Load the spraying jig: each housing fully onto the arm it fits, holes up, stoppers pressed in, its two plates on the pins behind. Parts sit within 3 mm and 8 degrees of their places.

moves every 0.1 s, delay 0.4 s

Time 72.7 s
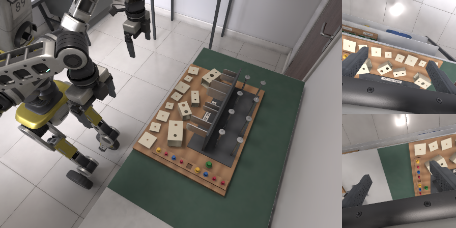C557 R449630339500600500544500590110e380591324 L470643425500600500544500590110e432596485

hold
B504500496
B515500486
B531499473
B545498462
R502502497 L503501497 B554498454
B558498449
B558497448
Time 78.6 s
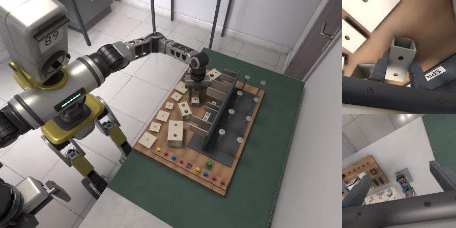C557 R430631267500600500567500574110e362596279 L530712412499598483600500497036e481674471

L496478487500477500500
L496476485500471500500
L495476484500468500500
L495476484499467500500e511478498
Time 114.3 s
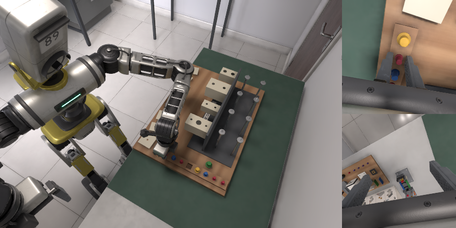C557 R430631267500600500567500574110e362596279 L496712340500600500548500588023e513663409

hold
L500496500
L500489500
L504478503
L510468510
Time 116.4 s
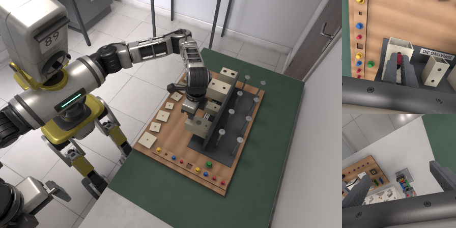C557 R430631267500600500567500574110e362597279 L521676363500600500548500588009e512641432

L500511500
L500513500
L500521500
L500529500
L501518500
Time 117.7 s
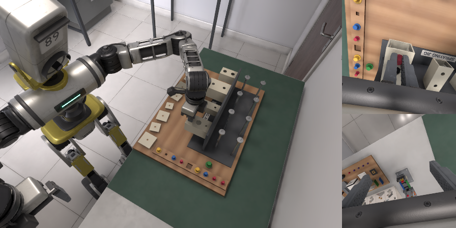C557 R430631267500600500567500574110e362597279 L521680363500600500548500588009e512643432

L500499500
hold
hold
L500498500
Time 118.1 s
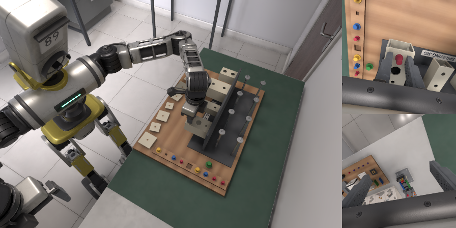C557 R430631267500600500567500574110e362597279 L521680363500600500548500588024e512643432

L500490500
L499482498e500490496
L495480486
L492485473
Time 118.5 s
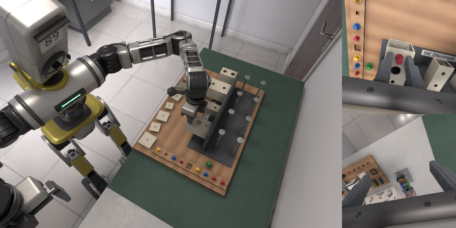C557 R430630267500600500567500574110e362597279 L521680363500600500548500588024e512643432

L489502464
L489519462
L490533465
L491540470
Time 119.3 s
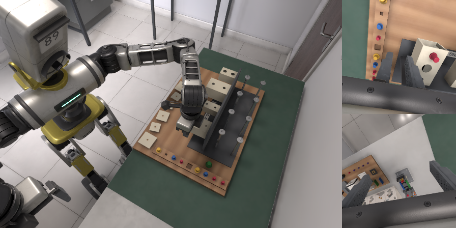C557 R430631267500600500567500574110e362596279 L515682344500600500548499588024e514643413

L497526488
L498517493
L499509497
hold
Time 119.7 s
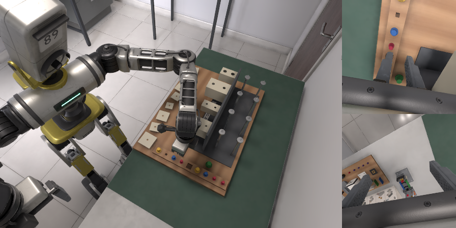C557 R430631267500600500567500574110e362597279 L512700334500600500548499588024e513649405

L500500500
L500500501500500501500
hold
L500500500
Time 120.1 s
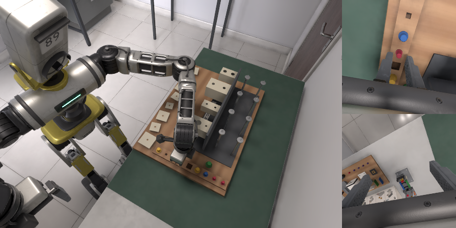C557 R430630267500600500567500574110e363597279 L511706331501600500548500588024e513651403

L500501500
L500506500
L500512500
L500513500
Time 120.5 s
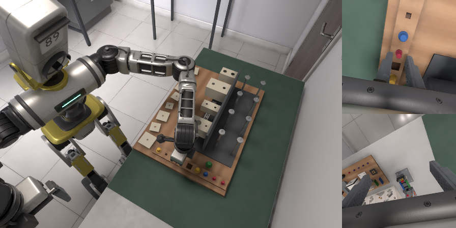C557 R430630267500600500567500574110e363597279 L511706331500600500548500588024e513651403

L500511500
L500506500
hold
L500500500
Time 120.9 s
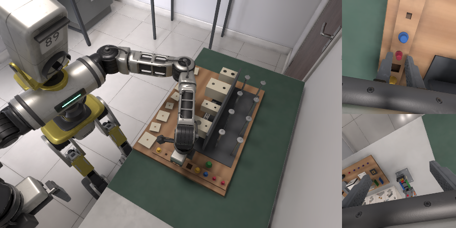C557 R430631267500600500567500574110e363597279 L511710331500600500548500588024e513653403

hold
L500500500500500500476
hold
hold
hold
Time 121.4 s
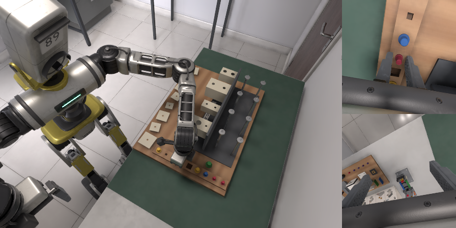C557 R430631267500600500567500574110e362597279 L511712331500600500548500588024e513654403

L500499500
L500492500
L501483501
L505472508
L508464516
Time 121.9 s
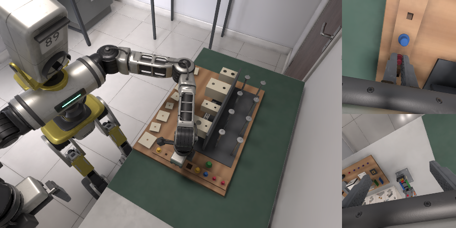C557 R430631267500600500567500574110e362597279 L511712331500600500548500588009e513654403

L510457520
L511454521
L512454523e500480519
L513457526e499480521
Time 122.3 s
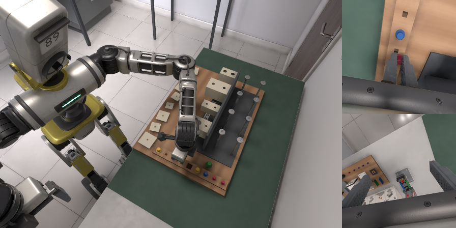C557 R430631267500600500567500574110e362597279 L513701334500600500548500588009e514650406

L516465532
L519474538
L522485543
L523494546500500499500
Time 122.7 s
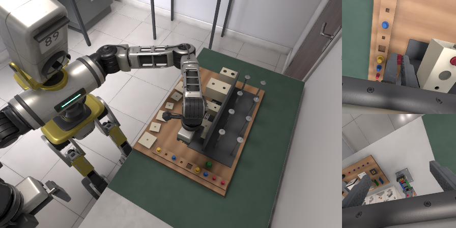C557 R430630267500600500567500574110e362596279 L518681344500600500548500588009e514641415

L524499547
L524500546
L522503542
L519506536
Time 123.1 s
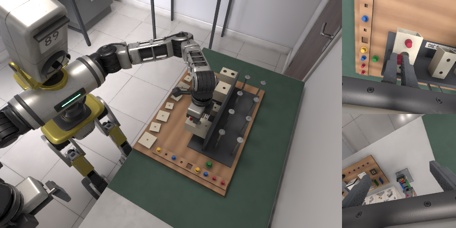C557 R430631267500600500567500574110e362596279 L527674362500600500548500588009e512641430

L513510524
L507512513
L502509504
L500503501
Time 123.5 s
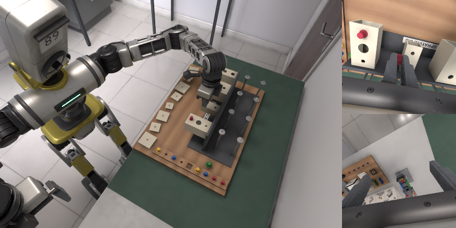C557 R430630267500600500567500574110e362596279 L537675380500600500548500588009e508643443

hold
hold
L500503500
L500507500
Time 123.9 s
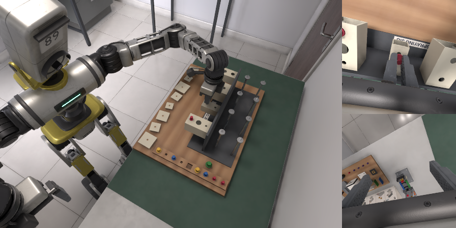C557 R430631267500600500567500574110e362596279 L539678384501600500548500588009e507644445

L500510500
L500513500
L500521500e498503504
L501528499e498503504
L501518499
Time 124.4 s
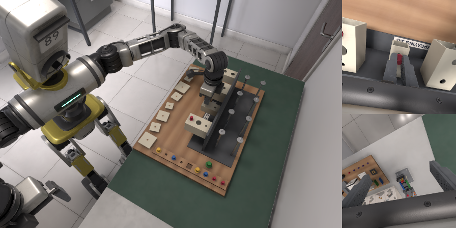C557 R430631267500600500567500574110e362596279 L539681384501600500548500588009e507645446

L501503499
L501500499
hold
hold
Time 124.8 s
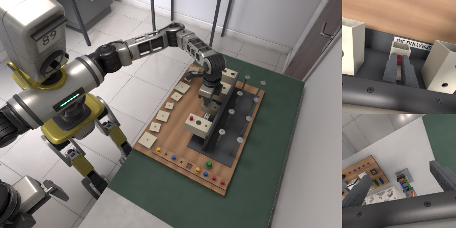C557 R429630267500600500567500574110e362596279 L539682384502600499548500588009e507645447

hold
L501500500500500500519
hold
L501500500
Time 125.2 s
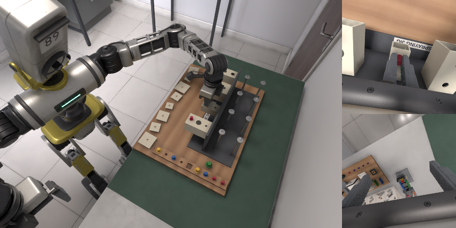C557 R430630267500600500567500574110e362597279 L539682384501600500548500588009e507645446

hold
hold
hold
L500498500
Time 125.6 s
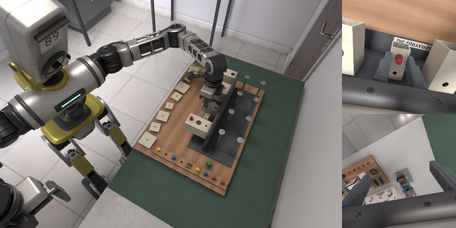C557 R430630267500600500567500574110e362597279 L539682384500600500548500588028e507645446

L500490500
L499481497
L496478484
L494478469
L493483457
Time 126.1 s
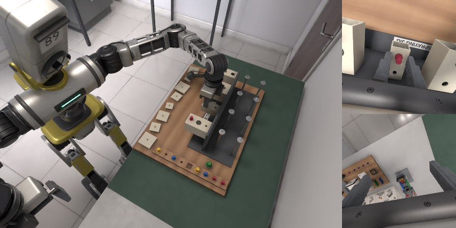C557 R430630267500600500567500574110e362597279 L539680384501600500548500588028e507644446

L491487452
L490493450e507488459
L491497450
L491500449e501488459
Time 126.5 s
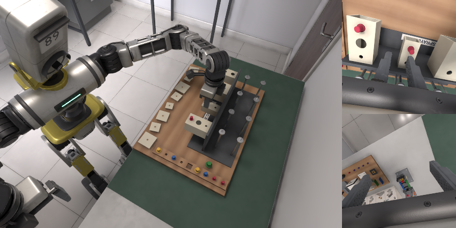C557 R430630267500600500567500574110e362597279 L537671372500600500548500588028e511641435

L491503449e499490456
L491509452e497495459
L491518455
L493530463
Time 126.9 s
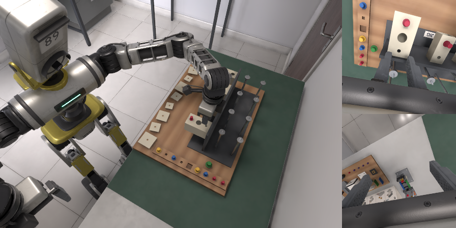C557 R430630267500600500567500574110e362597279 L533670350500600500548500588028e513636416

L495541472
L497547481
L498548486
L498544489
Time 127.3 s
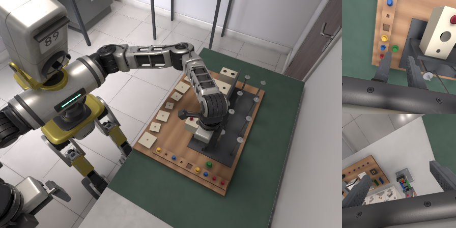C557 R430631267500600500567500574110e362597279 L529677331500600500548499588028e511637399

L498538490
L499529493
L499520497
L500510499
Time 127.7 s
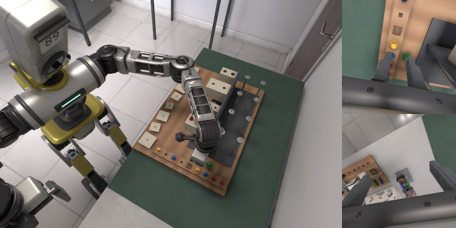C557 R430630267500600500567500574110e362597279 L528697324500600500548500588028e511646394

hold
L500500500500500501500
hold
hold
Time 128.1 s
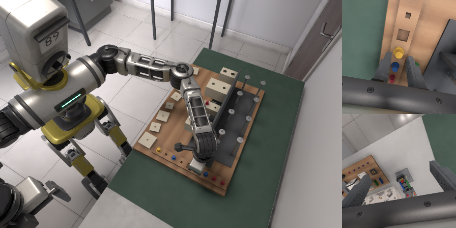C557 R430630267500600500567500574110e362597279 L527706322501600500548500588028e511651392

L500507500
L500513500
L500514500
L500510500
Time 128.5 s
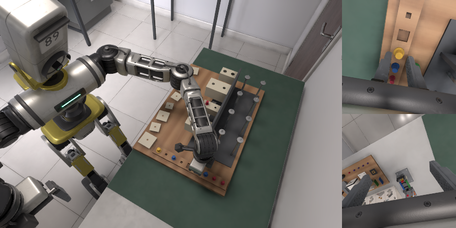C557 R430631267500600500567500574110e362597279 L527706322500600500548500588028e511651392

L500506500
hold
hold
hold
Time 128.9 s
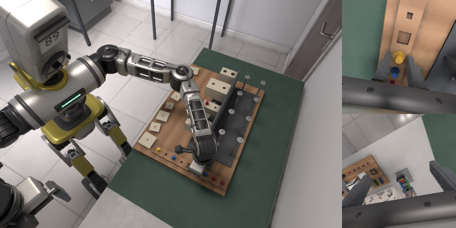C557 R430631267500600500567500574110e362597279 L527711322500600500548500588028e511653392

L500500500500500500472
hold
hold
hold
L500496500
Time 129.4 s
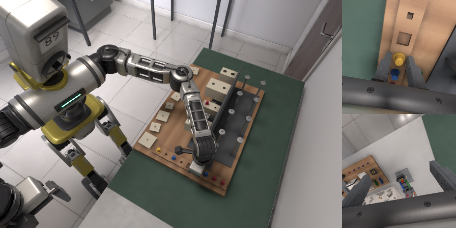C557 R430631267500600500567500574110e362597279 L527712322500600500548500588026e511654392

L500488500
L500476505
L500464515
L500453523e505477525
Re500500500 L500445527e505473526
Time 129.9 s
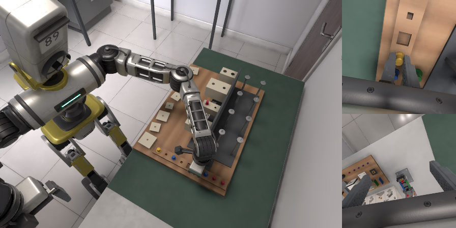C557 R430631267500600500567500574110e362597279 L527711322500600500548500588013e511653392

L501442531
L504443535
L509454542
L515467550
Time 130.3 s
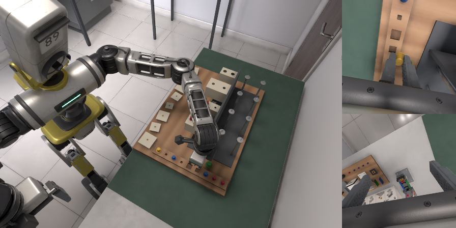C557 R430631267500600500567500574110e363597279 L528694329500600499548500588013e513644401

L521482557
L525493560e495500548
L526498561
L526500561
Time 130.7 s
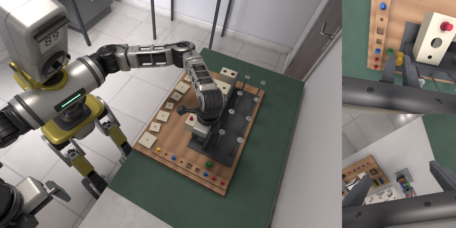C557 R430631267500600500567500574110e362597279 L530672346500600500548500588013e513637415

L527501561
L527501561
L527500561
L527500560500499499500
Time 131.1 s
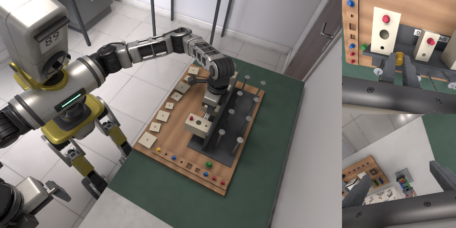C557 R430631267500600500567500574110e362597279 L541669372500600500548501588013e510639435

L529502558
L533504556
L534508548e499497501
L533511537
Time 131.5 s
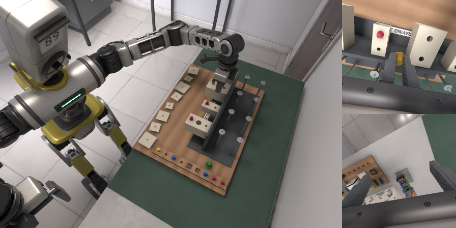C557 R430630267500600500567500574110e362597279 L552669398499600499548501588013e506641448

L527514525
L518517514
L509514505
hold
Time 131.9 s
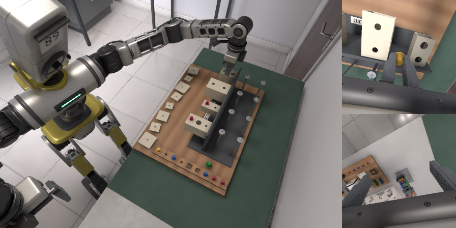C557 R430630267500600500567500574110e362596279 L566671421499600499547501588013e505641449

hold
hold
L500500500
L500502500
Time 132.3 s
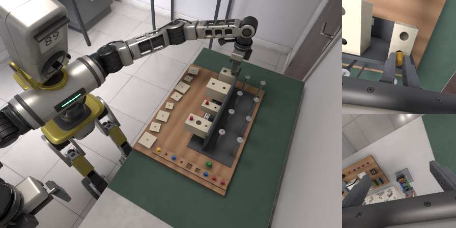C557 R430631267500600500567500574110e362596279 L573677426500600500547500588013e506642447

L500506500500501500500
L501509500
L500511500
L500516499
